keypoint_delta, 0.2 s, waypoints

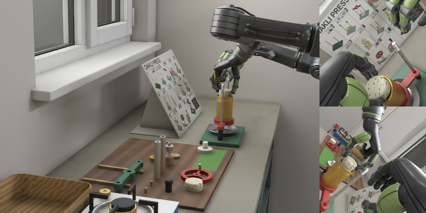R 276 382 1956, -44 81 -40, -36 -57 -74, 30, tips 15 25 124, 21 69 126, 4 69 125, -12 70 122, -28 72 109. L 247 403 1815, 0 100 1, 83 1 -56, 42, tips 15 -17 125, 24 -75 126, 6 -75 125, -10 -41 64, -22 -39 57. Base. Camera 588, 1 25 97, 100 -2 0

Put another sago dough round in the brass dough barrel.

R500500500502503504499497497t500500500m500500500r500500500l500500500 L500504500497501502504501497t500498500i500501500m500501500r500500500l500500500 B500500500
